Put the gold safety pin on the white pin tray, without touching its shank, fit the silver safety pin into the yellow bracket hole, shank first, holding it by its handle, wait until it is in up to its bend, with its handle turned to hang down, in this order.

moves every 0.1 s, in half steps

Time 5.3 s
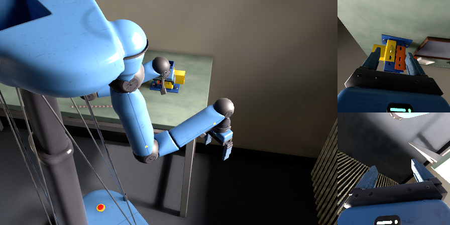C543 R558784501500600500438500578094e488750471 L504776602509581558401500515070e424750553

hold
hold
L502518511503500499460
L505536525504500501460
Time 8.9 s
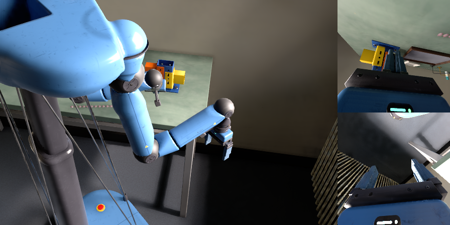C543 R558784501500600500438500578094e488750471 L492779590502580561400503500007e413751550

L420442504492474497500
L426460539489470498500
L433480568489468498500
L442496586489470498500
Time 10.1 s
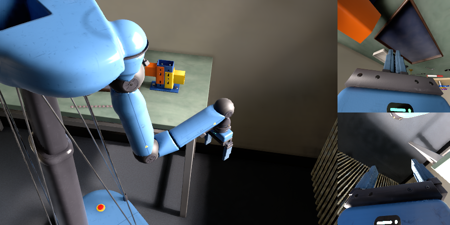C543 R558784501500600500438500578094e488750471 L460778639480591537416504446007e419750562

L469520600494480498500
L471518601494480498500
L471518601493480496500
L469518600493480496500
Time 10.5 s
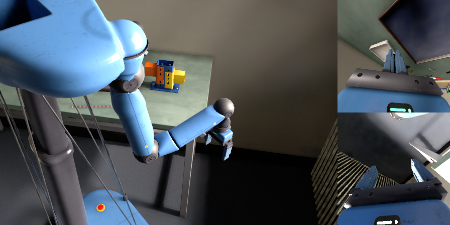C543 R558784501500600500438500578094e488750471 L453783660477593529426502433007e425745577

L469518600493480496500
L470522598493478496500
L472528589495478497500
L479536563497486498500
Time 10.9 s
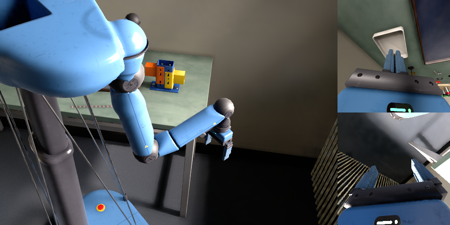C543 R558784501500600500438500578094e488750471 L447788681475595519438500422007e428735596

L488538535
L494522516
hold
L500498500
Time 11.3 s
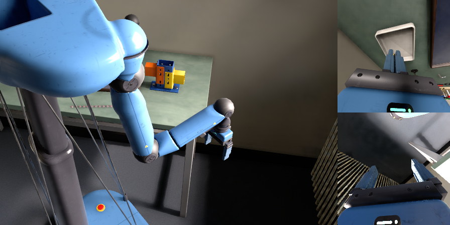C543 R558784501500600500438500578094e488750471 L445794685475595518439500421007e429732601

hold
L500502500
L503514492
L508528484500498500500
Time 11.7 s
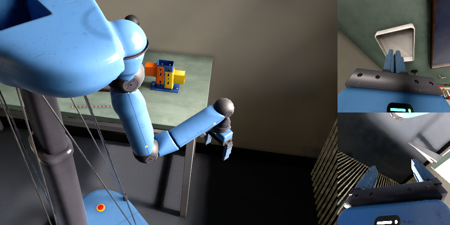C543 R558784501500600500438500578094e488750471 L446795685476595518439500421007e429732600

L507532486
L502532494
L499526497
L500516500501500498535
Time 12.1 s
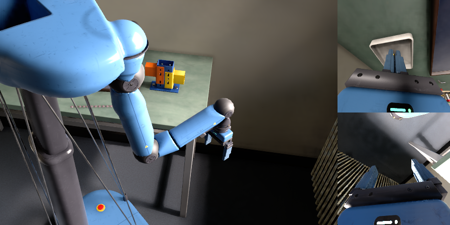C543 R558784501500600500438500578094e488750471 L447802683475595518440500420007e429733600

L500508500
hold
L500500500
hold
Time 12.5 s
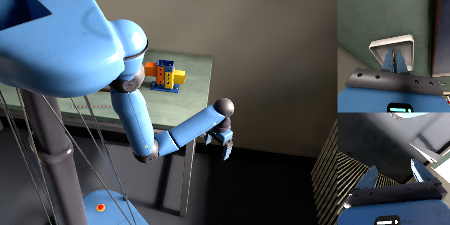C543 R558784501500600500438500578094e488750471 L447803683476595519440500420018e429733600

hold
hold
hold
hold
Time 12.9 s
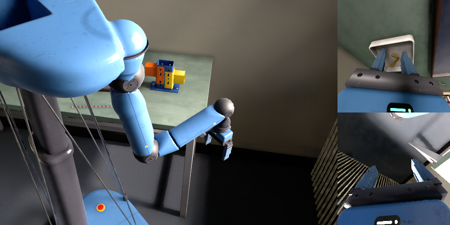C543 R558784501500600500438500578094e488750471 L447803683476595519440500420042e429733600

hold
hold
L501472498
L500448493500498500486
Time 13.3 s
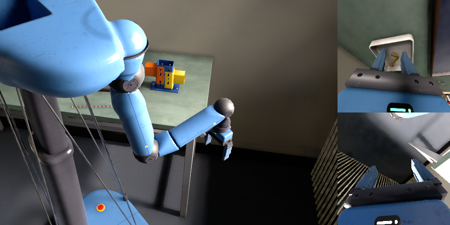C543 R558784501500600500438500578094e488750471 L447801683476595519440500420042e429733599

L481448471501482498500
L457460445502464497500
L438478427504450493500
L428496421504442493500
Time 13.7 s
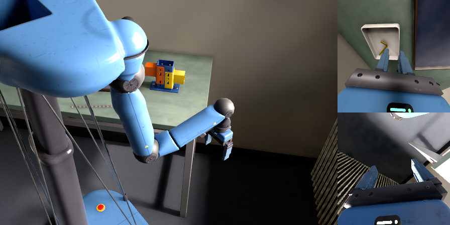C543 R558784501500600500438500578094e488750471 L439792673475596515460504408028e423740590

L426504419504440493500
L426504419504440493500
L427504418504440493500
L427504418504440493500
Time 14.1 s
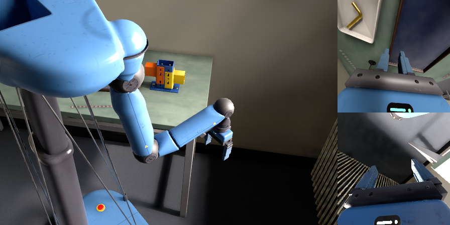C543 R558784501500600500438500578094e488750471 L423792655476597508505509401028e415747574

L424502420506438492500
L420502425506436492500
L417504437504436491500
L413506447504434491500
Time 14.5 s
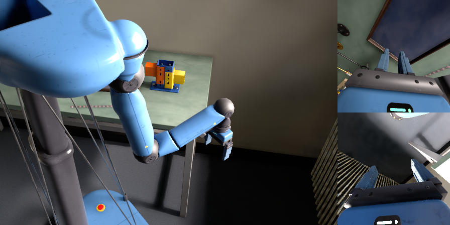C543 R558784501500600500438500578094e488750471 L406793639481598502551511415028e408751560

L411504457506432492500
L409504470504432493500
L405506484504434493500
L401506497506434492500
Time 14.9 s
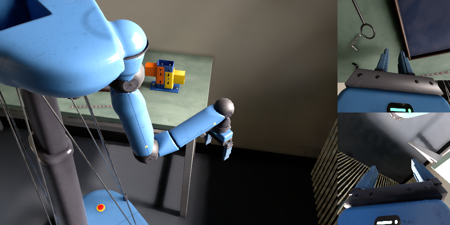C543 R558784501500600500438500578094e488750471 L386794632488599497587509452028e406751556

L400504510506434492500
L401504523506434492500
L404506532504438493500
L408506537506444494500
